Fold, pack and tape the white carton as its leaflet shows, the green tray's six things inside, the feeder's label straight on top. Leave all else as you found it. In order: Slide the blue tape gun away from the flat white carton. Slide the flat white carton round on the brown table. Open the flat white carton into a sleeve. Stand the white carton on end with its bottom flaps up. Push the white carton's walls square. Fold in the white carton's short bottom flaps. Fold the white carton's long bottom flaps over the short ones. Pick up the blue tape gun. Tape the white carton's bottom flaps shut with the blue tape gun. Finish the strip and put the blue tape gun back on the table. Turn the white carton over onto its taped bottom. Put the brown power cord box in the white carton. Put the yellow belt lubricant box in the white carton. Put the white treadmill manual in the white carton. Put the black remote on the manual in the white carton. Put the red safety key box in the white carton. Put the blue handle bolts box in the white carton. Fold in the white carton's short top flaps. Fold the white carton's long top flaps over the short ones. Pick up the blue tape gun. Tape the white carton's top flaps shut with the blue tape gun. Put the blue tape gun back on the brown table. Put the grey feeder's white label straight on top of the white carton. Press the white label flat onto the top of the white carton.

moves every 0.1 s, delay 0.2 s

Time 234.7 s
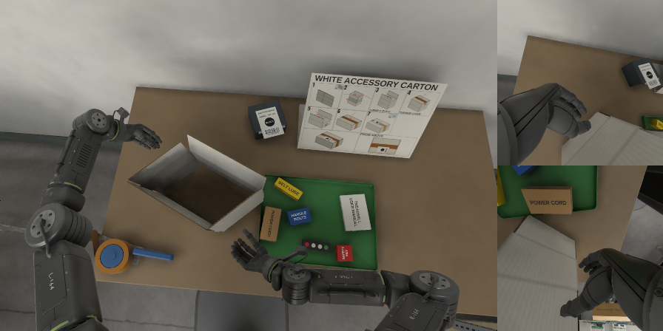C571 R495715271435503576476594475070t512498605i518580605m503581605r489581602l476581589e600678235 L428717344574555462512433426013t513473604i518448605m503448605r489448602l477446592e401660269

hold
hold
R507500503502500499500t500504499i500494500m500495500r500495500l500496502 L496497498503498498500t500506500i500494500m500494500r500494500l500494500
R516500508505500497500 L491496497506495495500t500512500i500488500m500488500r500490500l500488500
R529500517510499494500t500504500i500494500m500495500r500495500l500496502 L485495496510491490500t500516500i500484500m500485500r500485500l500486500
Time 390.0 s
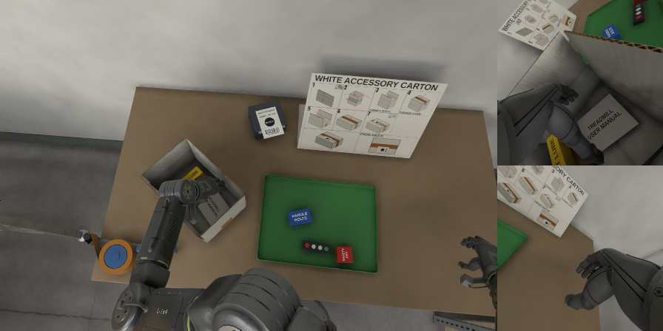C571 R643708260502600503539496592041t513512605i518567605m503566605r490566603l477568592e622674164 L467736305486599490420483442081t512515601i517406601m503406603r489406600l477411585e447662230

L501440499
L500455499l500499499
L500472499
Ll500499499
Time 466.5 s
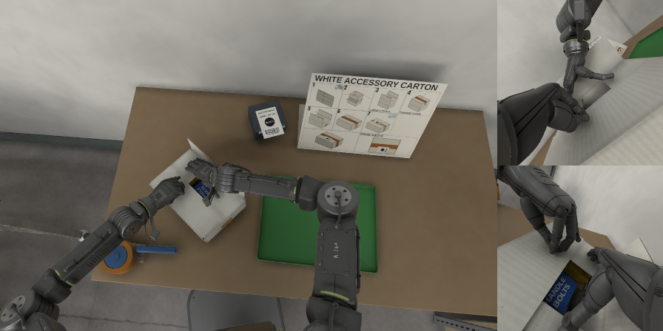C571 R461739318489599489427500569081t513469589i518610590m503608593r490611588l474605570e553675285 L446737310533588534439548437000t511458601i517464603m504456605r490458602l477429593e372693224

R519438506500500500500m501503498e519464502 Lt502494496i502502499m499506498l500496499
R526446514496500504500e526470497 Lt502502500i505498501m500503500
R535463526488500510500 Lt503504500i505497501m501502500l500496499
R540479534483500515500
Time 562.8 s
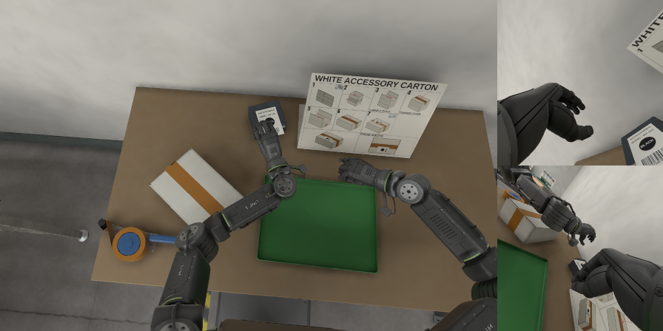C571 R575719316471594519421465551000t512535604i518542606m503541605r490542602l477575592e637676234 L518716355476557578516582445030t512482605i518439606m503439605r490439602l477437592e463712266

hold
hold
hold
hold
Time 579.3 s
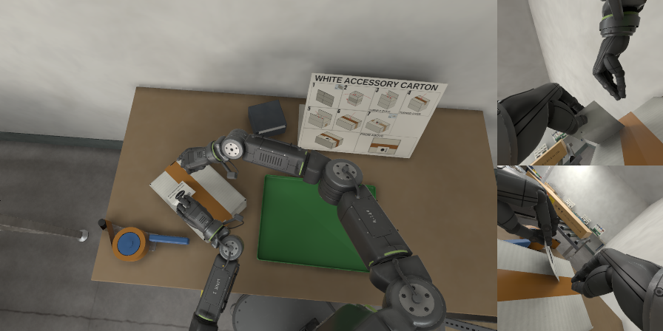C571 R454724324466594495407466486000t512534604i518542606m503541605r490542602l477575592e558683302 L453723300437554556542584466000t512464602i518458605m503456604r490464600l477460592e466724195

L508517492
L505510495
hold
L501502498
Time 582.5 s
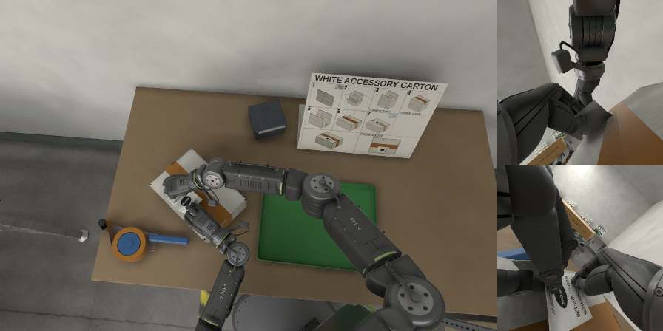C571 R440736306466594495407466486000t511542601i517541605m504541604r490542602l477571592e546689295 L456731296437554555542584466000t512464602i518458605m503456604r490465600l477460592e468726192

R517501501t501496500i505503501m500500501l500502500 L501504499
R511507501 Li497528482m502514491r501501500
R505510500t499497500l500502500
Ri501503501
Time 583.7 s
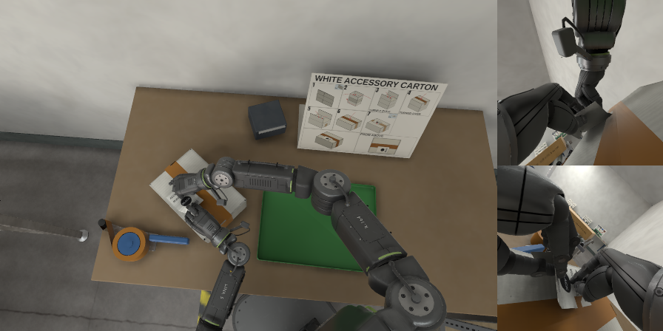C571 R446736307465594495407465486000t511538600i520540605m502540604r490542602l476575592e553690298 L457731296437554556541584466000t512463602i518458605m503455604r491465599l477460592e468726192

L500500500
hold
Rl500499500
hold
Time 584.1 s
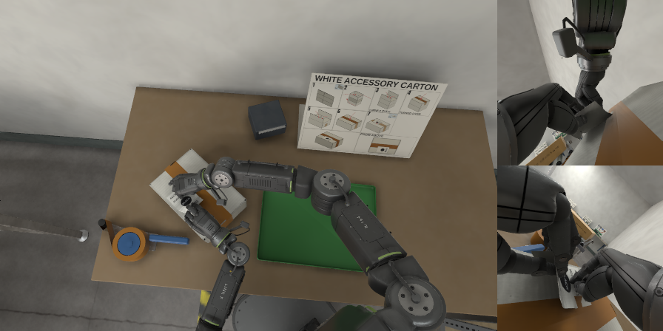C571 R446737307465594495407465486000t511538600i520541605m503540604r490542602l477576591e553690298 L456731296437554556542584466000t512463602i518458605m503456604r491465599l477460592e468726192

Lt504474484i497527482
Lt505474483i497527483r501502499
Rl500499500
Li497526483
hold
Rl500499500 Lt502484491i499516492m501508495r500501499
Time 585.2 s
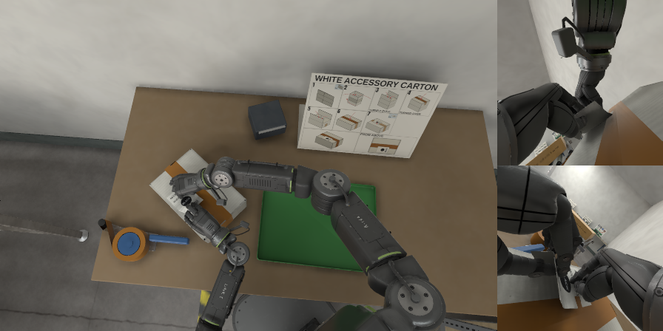C571 R446737307465594495407465486000t511538600i520541605m503540604r490542602l477572592e553690298 L456731297437554555542584466000t512465601i518456606m504455604r491465599l477459592e468726192

Lt499506501i500497499m500497500r500496501l500496500
Lt499506502
Lt500506502
Lt500502502i500496500m500499501r500493501l500495500
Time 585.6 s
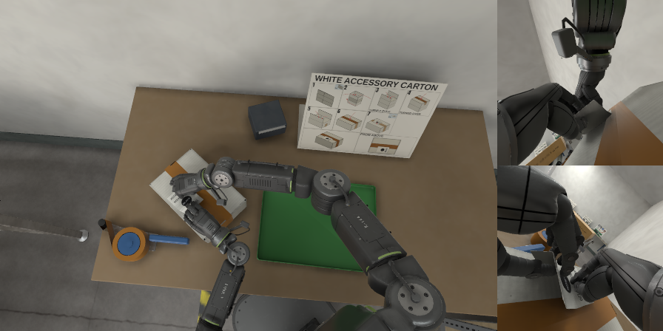C571 R446737307465594495407465486000t511537600i519540605m503540604r490542602l477571592e553690298 L456731297437554555542584466003t512467601i518453605m504452604r491461600l477455592e468726192

Lt501501502m500498501r499491501l499492500
Li499497500r499491501
Lr499493501l500495500
Lt500501501r499496501
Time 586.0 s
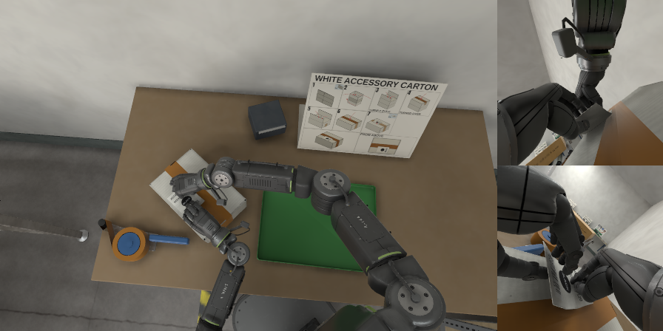C571 R446737307465594495407465486000t511537600i519540605m503540604r490542602l477571592e553690298 L456731297437554555542584466010t512472603i518449605m504450605r491454601l477449592e468726192

Rt498498500
Ri501503501 Lm500499500
Rm500502502
hold
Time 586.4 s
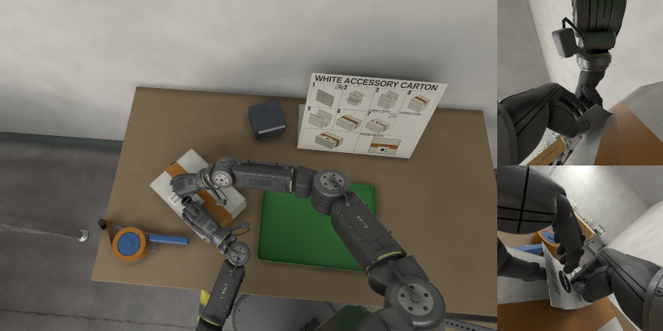C571 R446737307465594495407465486000t511537600i520540605m503540604r490542602l477571592e553690298 L456731297437554555542584466012t512473604i518448605m504449605r490449602l477446592e468726192

L500500500
hold
Ri500501500m499502502
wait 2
L503501496
L507503491
L511503487e509506489
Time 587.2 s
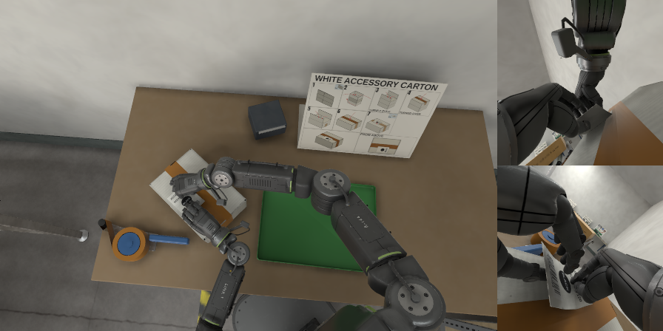C571 R446737307465594495407465486000t511536600i519540605m503540604r490542602l477571592e553690298 L456731297437554555542584466012t512473604i518448605m504448605r490449602l477446592e468726192

L513501484e515509485
L513494478500499501500
L512485471
L511476463e510508467
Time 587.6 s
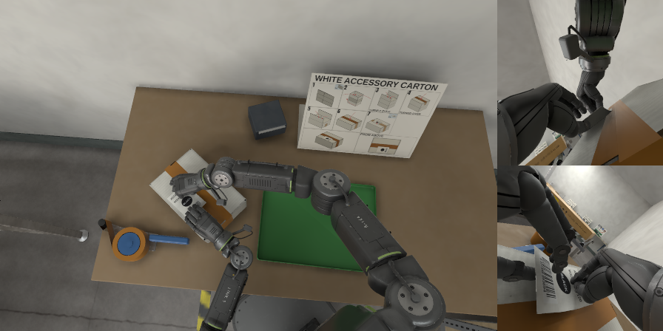C571 R446737307466594495407465486000t511536600i519540605m503540604r490542602l477571592e553690298 L459732293437554556542584466012t512473604i518448605m504448605r490449602l477446592e470727189

L509470459500500500500e512508462
L508467456e519508459
L508466456e526507458
L507467458e528505461
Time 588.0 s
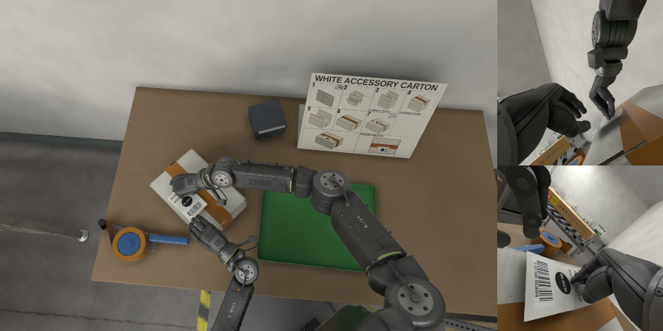C571 R446737307466594495407465486000t511536600i519540605m503540604r490542602l477571592e553690298 L463726283436554555542584465012t512473604i518448605m504448605r490449602l477446592e474730180

L506471463e522503468
L503479474
hold
L500495494
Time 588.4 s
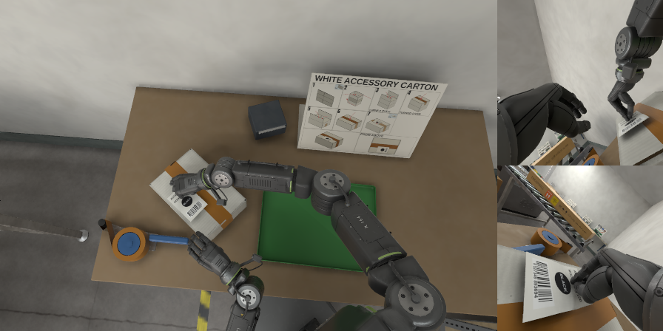C571 R446737307466594495407465486000t511536600i519540605m502540604r490542602l477571592e553690298 L465716270437554555542584465012t512473604i518448605m504448605r490449602l477446592e481732167

hold
hold
hold
R502498498
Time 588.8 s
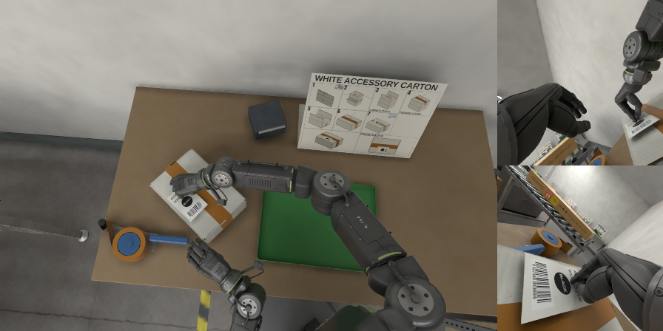C571 R446737307466594495407465486000t511536600i519540605m503540604r490542602l477571592e553690298 L466713267436554555541584466012t512473604i518448605m504448605r490449602l477446592e482732165

R505494495
R512493487
R519494481t499499500i500501500
R518501482
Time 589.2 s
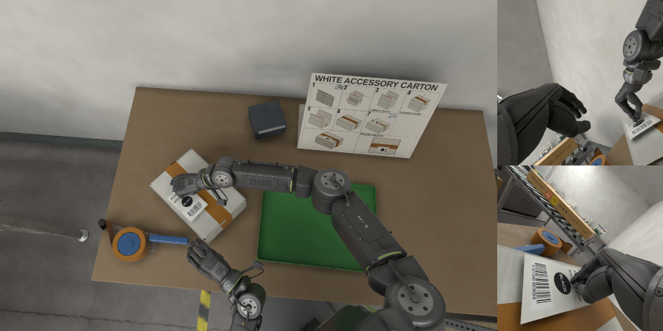C571 R446736307466594495407466486000t510536600i519540605m502541605r490542602l477571592e553689298 L466713267436554555541584466012t512473604i518448605m504448605r490449602l477446592e482732165

R513507487
R506509493t501500500
Rt501501500m501499499
R501501498
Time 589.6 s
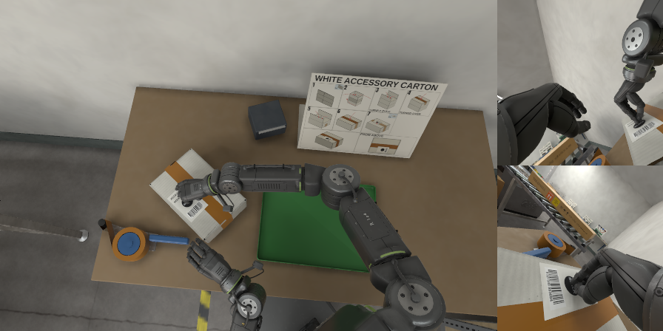C571 R451736302466594495407465486000t509535600i519538604m502542606r490542602l477571592e559689300 L466713267436554555541584466012t512473604i518448605m504448605r490449602l477446592e482732164

R502497496
R505494487i500502501
R508493477e509492506
R510495471t501501500
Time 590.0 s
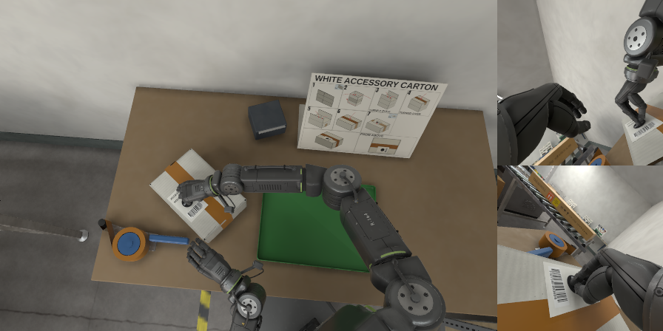C571 R452736302466594495407465486000t509535600i519538604m503543606r490542602l477571592e560689300 L466713267436554555541584466012t512473604i518448605m504448605r490449602l477446592e482732164

R510500472
R507506479
R504510488t501501500i500499499m501498499
R502508494
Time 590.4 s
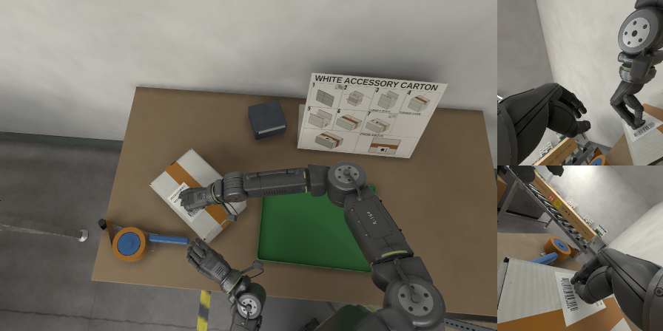C571 R454735295466594495407466486000t510535600i519540605m503542605r490542602l477571592e563687302 L466713267436554555541584466012t512473604i518448605m504448605r490449602l477446592e482732164

R502504497t501502501i499499500
R503499499t500502501
R506494503
R513492512t502515494i499490496m500493497l500499500
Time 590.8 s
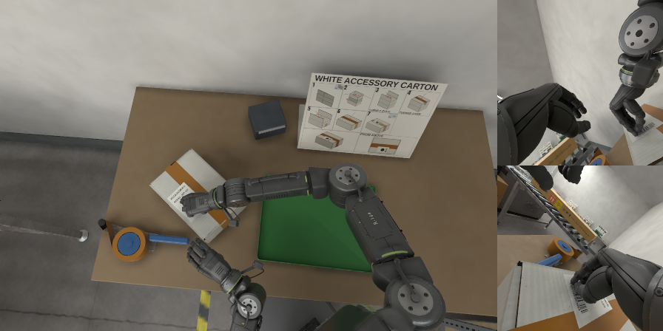C571 R455737292465594495407465486000t510536601i519540604m503542605r490542602l477571592e564689301 L466713267436554555541584466012t512473604i518448605m504448605r490449602l477446592e482732165

R520493520t506529483i498482491m501489494l500498500
R519500519t508535475i496479488m501487492l500497501
R514507513t507532477i496485491
R508509507t507524482i498485490l500498500
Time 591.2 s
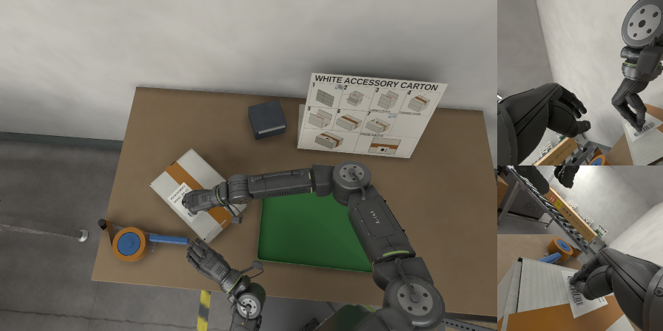C571 R458735295466594495407466486000t510541601i519535603m502543606r490542602l477570592e567687303 L466713267436554555541584466012t512473604i518448605m504448605r490449602l477446592e482732165

R503508502t506521484l500500499
Ri498485490l500501500
Rt506521485i499486491l500499500
Rt504515491i500490493m501491495
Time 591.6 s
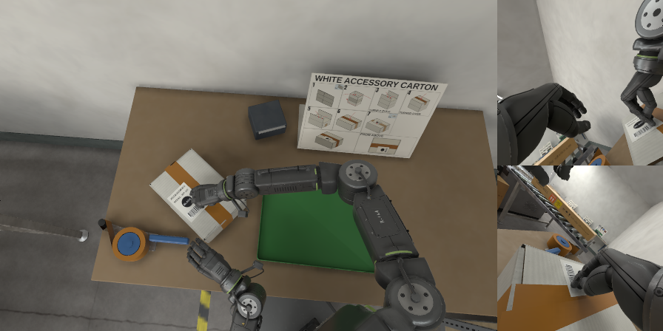C571 R461737299466594495407465486000t511550597i517533602m503541604r490542602l477568592e570687303 L466713267436554555541584466012t512473604i518448605m504448605r490449602l477446592e482732164

Rt502508497i501494495m500493497l500501500
Rt501501502i501498497m500496498l500501500
Rt501494506i503503500m501498500
Rt500487507i503506501m501500501l500502500
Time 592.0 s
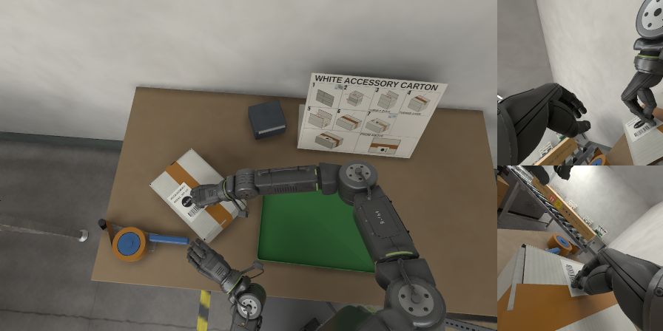C571 R461737298465594495407465486000t510550597i516534601m502541604r490542602l477567592e570687303 L466713267436554555541584466012t512473604i518448605m504448605r490449602l477446592e482732165

Ri501506501m501500501l500502500
R501503499t498486504i501505501m501501501
R501500499i501503501l500502500
R501494500t497489504i501502501m500500501
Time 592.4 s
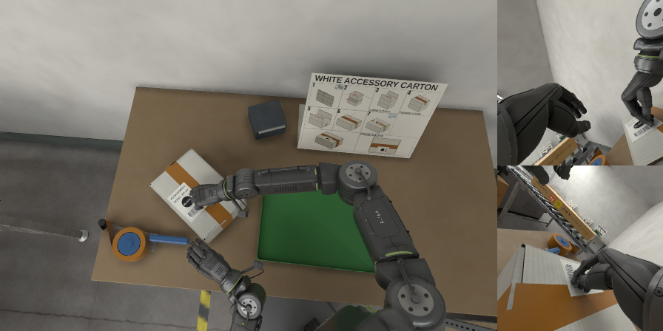C571 R461737299465594495407465486000t512548602i520538601m503541604r490542602l477570592e570687303 L466713267436554555541584466012t512473604i518448605m504448605r490449602l477446592e482732165

R502483505t497490503
R504470512t496490503i501501501l500501500
R508458524t496488503i502502501m500501500l500501500
R512451534t496490503i502501501e511475510
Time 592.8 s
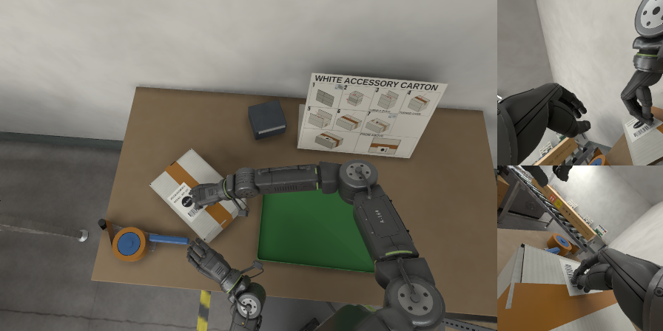C571 R462736299466594495407466486000t512547602i520539601m503541605r490542602l477572592e570687303 L466713267436554555541584466012t512473604i518448605m504448605r490449602l477446592e482732165

R514447542t496491503m500501500l500501500
R514448545
R512457538l500501500
R509467529l501501500
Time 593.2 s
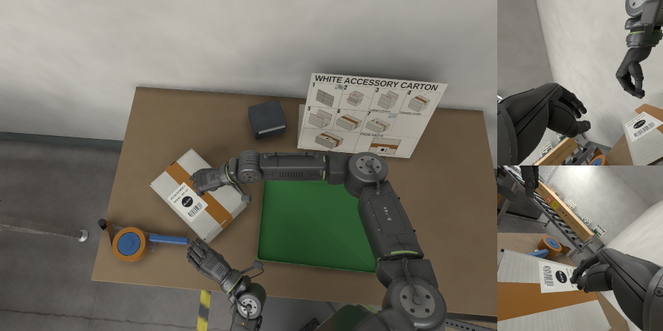C571 R465722309466594495407466486000t512546602i521539602m503540604r490542602l476574592e574680306 L466713267436554555541584466012t512473604i518448605m504448605r490449602l477446592e482732165

R506479517
hold
Ri500501500
hold
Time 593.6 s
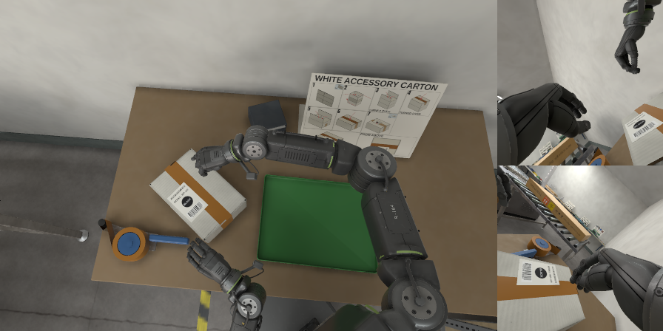C571 R468710319466594495407466486000t512546602i521539602m503540604r490542602l477574592e575675308 L466713267436554555541584466012t512473604i518448605m504448605r490449602l477446592e482732164

hold
hold
R490510496
R479522494
R468534491
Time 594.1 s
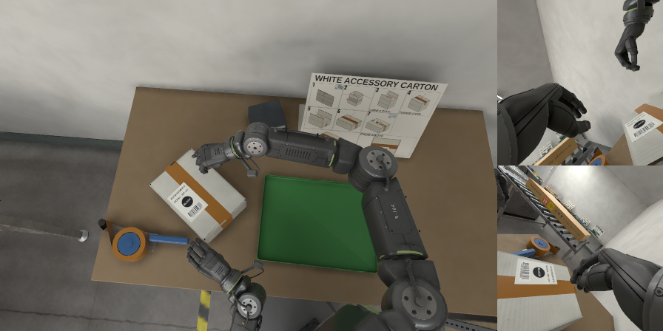C571 R468709320466594495407466486000t512546602i521539602m503540604r490542602l477574592e576675308 L466713267436554555541584466012t512473604i518448605m504448605r490449602l477446592e482732164

R461541490
R460544488
R462545487e455521482
R469542487501500500500
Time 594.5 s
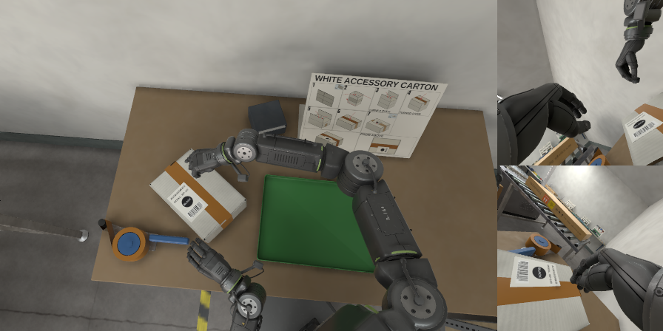C571 R460718319466594494407466486000t512546602i521539602m503540604r490542602l477574592e567680306 L466713267436554555541584466012t512473604i518448605m504448605r490449602l477446592e483732165

R477538488
R486531491
R493524494
R498515497
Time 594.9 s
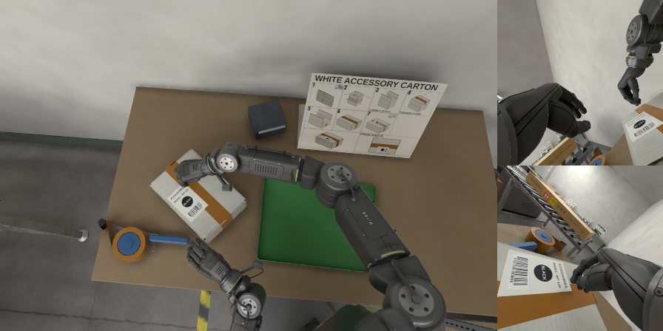C571 R449731315466594494407466486000t512546602i521539602m503540604r490542602l477574592e555686300 L466713267436554555542584466012t512473604i518448605m504448605r490449602l477446592e482732164

Ri501501501
R501501499
R499497498
R493494492
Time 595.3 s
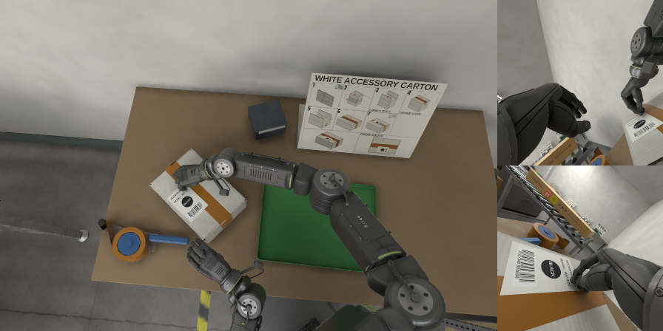C571 R448737314466594495407466485000t512546602i521539602m503540604r490542602l477574592e552689298 L466713267436554555541584466012t512473604i518448605m504448605r490449602l477446592e482732164

R487492485
R480492477
R478496473
R482503478
